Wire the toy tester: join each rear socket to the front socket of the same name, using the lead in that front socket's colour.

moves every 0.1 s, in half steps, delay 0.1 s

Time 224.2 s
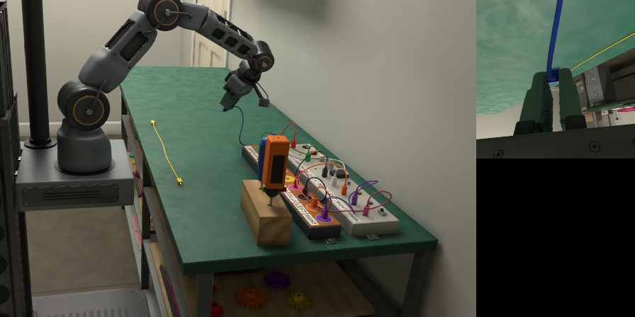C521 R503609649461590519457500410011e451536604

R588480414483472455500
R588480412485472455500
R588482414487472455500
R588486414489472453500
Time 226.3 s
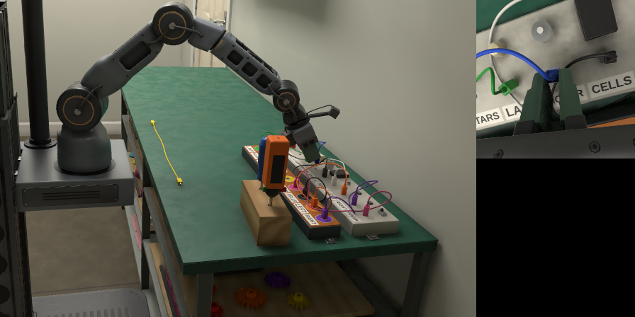C521 R561626590549587507513501401011e462541584

R502484506
R505478510500506500500
R507478514500516500500
R505482516500524500500
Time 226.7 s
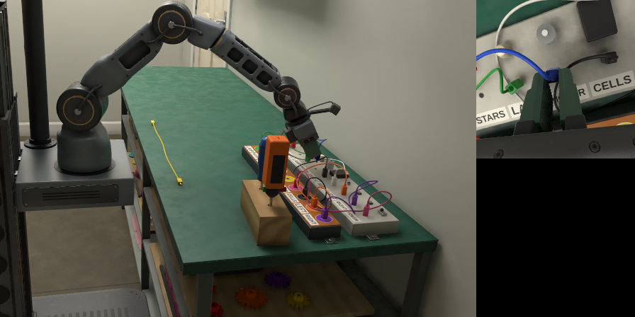C521 R562622592549587506510501400011e461541585

R503490514498530500500
R501498510498532500500
R498506504500532500500
R496514498500532500500
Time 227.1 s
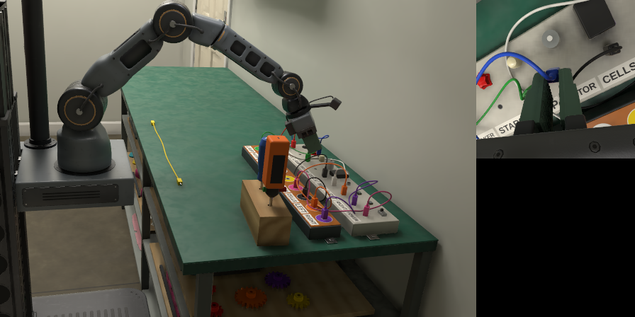C521 R562621594549587494488500401011e461541588

R496518494500530500500
R497518492500524500500
R497518488500518500500
R497514490
